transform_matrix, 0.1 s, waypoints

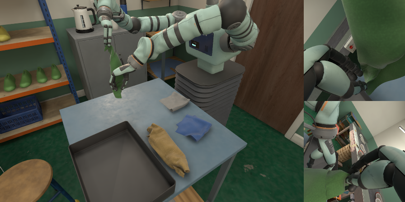R 645 -8 342, 26 24 -94, 27 91 31, 0, tips 13 42 103, 17 54 105, 4 32 102. L 660 102 194, 16 -4 -99, -95 26 -17, 11, tips 13 -29 104, 18 -51 106, 5 -53 105. Base. Camera 854 686 576, -41 -68 -60, -85 52 -1
right matrix: -0.927 0.273 0.257 0.645 0.335 0.911 0.242 -0.008 -0.168 0.310 -0.936 0.342; gripper: 0.000; thumb: 0.013 0.042 0.103; index: 0.017 0.054 0.105; middle: 0.004 0.032 0.102
left matrix: -0.262 -0.951 0.164 0.660 -0.965 0.259 -0.044 0.102 -0.001 -0.170 -0.985 0.194; gripper: 0.011; thumb: 0.013 -0.029 0.104; index: 0.018 -0.051 0.106; middle: 0.005 -0.053 0.105
base: 0.000 0.000 0.000

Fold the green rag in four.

right matrix: -0.927 0.273 0.256 0.646 0.335 0.911 0.242 -0.007 -0.168 0.310 -0.936 0.342; thumb: 0.014 0.052 0.099; index: 0.017 0.047 0.103; middle: 0.004 0.033 0.102
left matrix: -0.250 -0.956 0.155 0.659 -0.968 0.247 -0.041 0.102 0.001 -0.161 -0.987 0.197; gripper: 0.046; thumb: 0.013 -0.009 0.104; index: 0.018 -0.068 0.105; middle: 0.004 -0.068 0.106
